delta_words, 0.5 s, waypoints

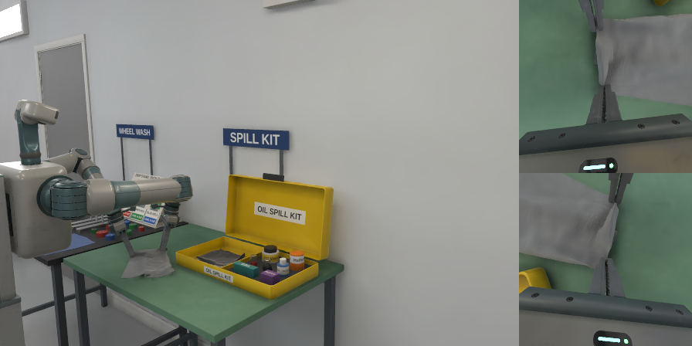R -463 663 1935, -24 97 -10, -39 0 92, 4. L -595 664 1880, 28 95 12, 39 0 -92, 3. Base. Camera 697, 0 16 99, 100 1 0

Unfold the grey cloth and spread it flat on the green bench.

R up 4 tipaway 0 open 16 L right 0 open 2 B500500500
